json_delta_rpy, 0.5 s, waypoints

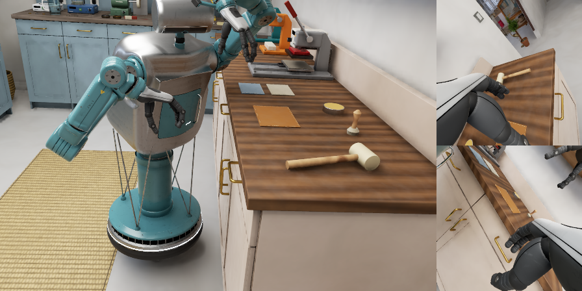R 420 -281 524, 20 14 -97, 38 90 20, 53, tips 15 13 124, 21 81 126, 4 81 125. L 470 -50 718, 0 0 -100, -100 0 0, 96, tips 15 12 123, 21 -106 124, 4 -106 125. Camera 1200 -938 965, -59 68 -44, 73 68 6

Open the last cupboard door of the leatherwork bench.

{"right": {"position": {"x": -17.1, "y": 113.6, "z": -128.4}, "rotation": {"roll": -1.3, "pitch": -13.2, "yaw": 30.4}, "grip": 0.56, "thumb": {"thumb_x": 0.1, "thumb_y": -0.6, "thumb_z": 0.0}, "index": {"index_x": 0.0, "index_y": 0.3, "index_z": 0.0}, "middle": {"middle_x": 0.0, "middle_y": 0.2, "middle_z": 0.0}}, "left": {"position": {"x": 0.4, "y": 0.2, "z": -0.4}}}
